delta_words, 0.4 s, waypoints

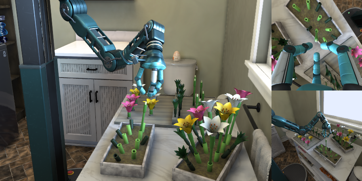R 48 361 1059, -14 98 -11, -14 9 99, 26, tips 0 -22 152, 18 11 152, -18 11 152. Base. Camera 585, 0 32 95, 100 0 0

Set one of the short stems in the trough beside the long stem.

R right 113 down 2 away 104 tipaway 4 ccw 22 tipright 2 open 1t500499501i501501501m499501501
